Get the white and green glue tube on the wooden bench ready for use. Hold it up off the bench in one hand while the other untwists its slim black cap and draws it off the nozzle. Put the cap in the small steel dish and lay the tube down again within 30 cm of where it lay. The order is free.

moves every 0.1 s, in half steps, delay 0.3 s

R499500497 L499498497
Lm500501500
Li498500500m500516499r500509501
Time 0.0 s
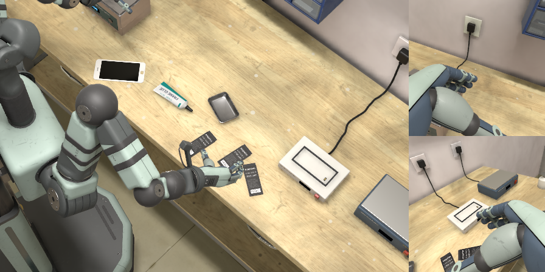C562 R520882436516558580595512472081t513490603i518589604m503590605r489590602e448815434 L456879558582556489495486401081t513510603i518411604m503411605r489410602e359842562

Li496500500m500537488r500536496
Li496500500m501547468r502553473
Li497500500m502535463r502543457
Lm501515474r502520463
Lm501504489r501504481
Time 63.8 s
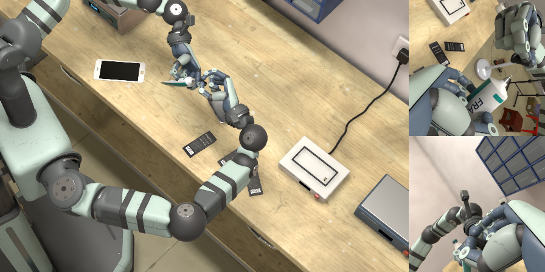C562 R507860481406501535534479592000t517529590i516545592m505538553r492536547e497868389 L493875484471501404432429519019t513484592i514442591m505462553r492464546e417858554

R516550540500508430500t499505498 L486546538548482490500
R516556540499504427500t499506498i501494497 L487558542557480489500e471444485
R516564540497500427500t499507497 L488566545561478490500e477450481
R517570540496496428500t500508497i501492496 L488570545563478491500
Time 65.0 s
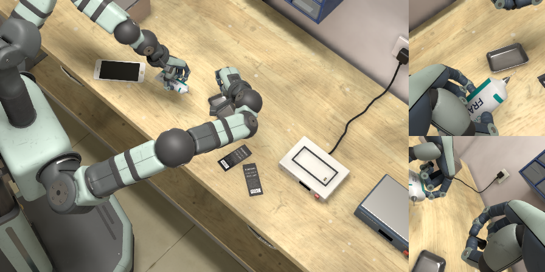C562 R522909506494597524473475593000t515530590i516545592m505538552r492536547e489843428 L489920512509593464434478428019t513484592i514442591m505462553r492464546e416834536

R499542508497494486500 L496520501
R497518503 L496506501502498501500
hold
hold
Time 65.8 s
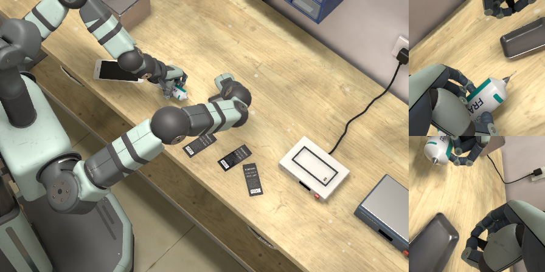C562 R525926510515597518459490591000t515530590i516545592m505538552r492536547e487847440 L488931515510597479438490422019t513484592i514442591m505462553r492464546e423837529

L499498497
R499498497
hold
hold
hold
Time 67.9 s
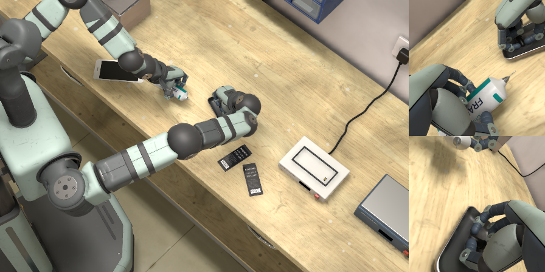C562 R523943509490599506462491592006t515526590i518551592m505537554r492535549e495869441 L489931515510597479438490422019t514483592i514442591m505462553r492464546e424837529

R498496499t500502500m500500504 L498500499
R498488499i499500500m500500503r500500502 L498506499
R496476499t500499500i499502500 L498514499t499494497i502509498
R496454494503500499500t500495500i499505500 L498528499
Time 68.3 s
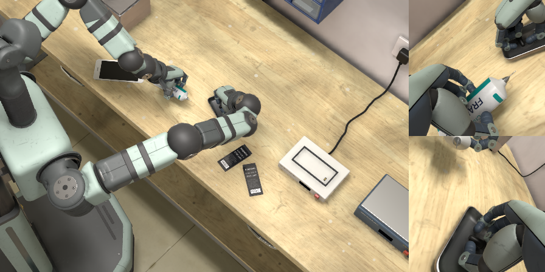C562 R523943509490599506462491592008t515525591i516553592m505537561r492534554e495869441 L489931515510597479438490422019t514483592i514442591m505462553r492464546e424837529

R495438490506500496500t499491500i499508500 L498538499
R493428478513500488500t499489500i499510499 L496538499
R490426469519500481500t498490500i498510499 L496534501i501510496e516530510
R490426462523500478500 L496522499e511524510
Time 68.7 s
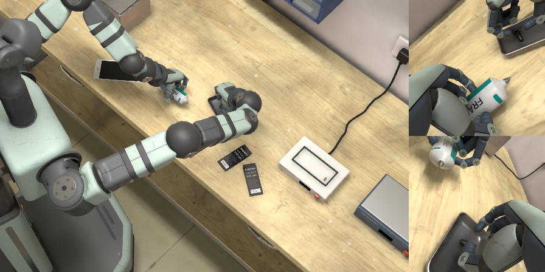C562 R523934509492599508462489592014t514521591i514558592m505537562r492534556e493862439 L489937515510597479438490422019t513483592i515442592m505462553r492464546e426840529

R490432462523500478500e473428456 L498512499e507514505
R491450471516500485500i500501500 L498506499e504506501
R494470481510500491500t500499500 Lt500495498i500507498e502504501
R496486492 Lt500498499i500503499
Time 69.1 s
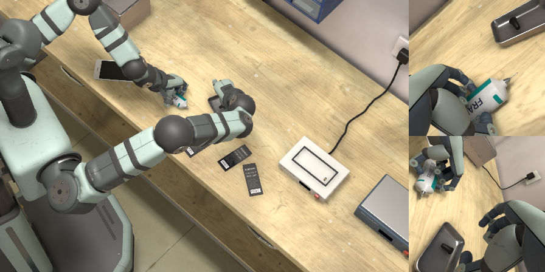C562 R522919502507597524460481589028t513511591i513568591m505537562r492534556e487842431 L489942515510597479438490423019t513483592i515442591m505462553r492464546e429845530

Lt500501500i501500500
R497498501500498500500 Li501500500
Lt500501500i500499500
Lt500501500
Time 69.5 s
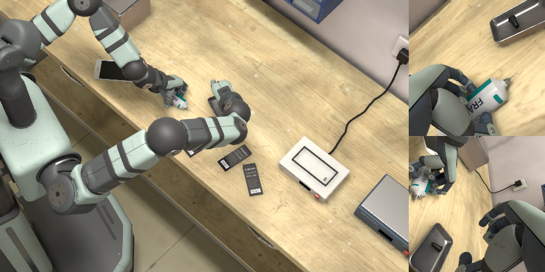C562 R521915499511595528459479589029t513511591i513568591m505537562r492534556e485838428 L489943514510597479438490422020t513484592i515440592m505462553r492464546e429845530

L497500501t499503500i499498500
Lt498507499i499493499m500501503r500501503
Lt499509500i498490499m500501506r500501504
Lt500505500i498493500m500501506r500501505
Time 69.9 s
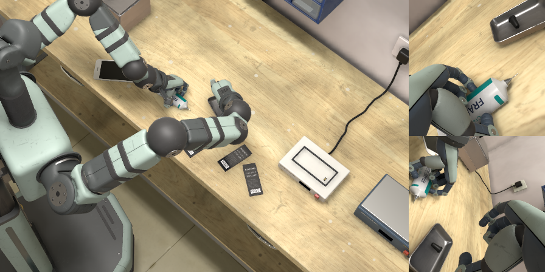C562 R521914499511595528458479588029t513511591i513568591m505537562r492534556e485838428 L489943514510597479438490422023t513486592i515439592m505462553r492464546e429845530

Lt501500499i499498500m500500505r500501505
Lt501497499m500500502r500501504
Lm500500503r500501503
hold
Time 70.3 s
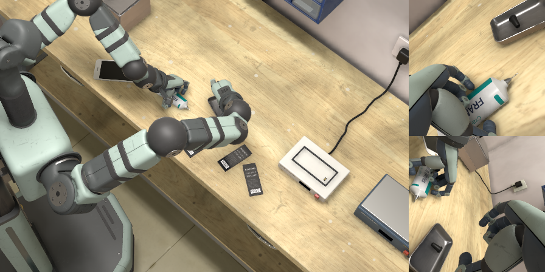C562 R521915499511595528458479588029t513511591i513568591m505537562r492534556e485838428 L489943515510597479438490422032t512492591i513430591m505464560r492466553e429845530

Lr500500501
Lr500500501
Rt500498500i500502500 L498498499t500502501i499498502
Rt501495504i500505504 L498488499t501506506i500494506m500499501
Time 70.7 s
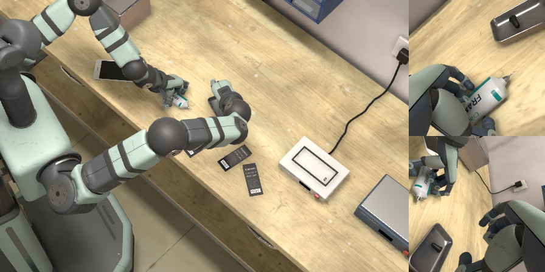C562 R521914499511595528458479588029t513511591i513568591m505537562r492534556e485838428 L489943515510597479438490422030t513490591i513431591m505464562r492466555e429845530

Rt500492508i500508508 L498472499t500509510i500491510m500499501
Rt500490511i500510512 L496452501499500497500t501509511i500494510
Ri500505509 L489436500501500492500t500506507
Ri500503504 L482424498502500484500i500498503m500501500
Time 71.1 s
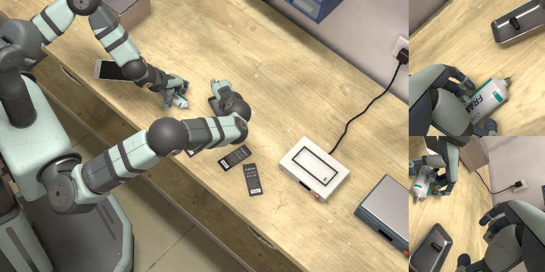C562 R522915499511595528458479588039t513504597i513575598m505537562r492534556e485838428 L489939514511597479438490422042t513498599i513422600m505463563r492466555e428843530

Rt500499502 L475420498502500477500t499501501
Rt500499501 L471424498502500475500
L474434497502500477500
R498500499 L482456498502500484500
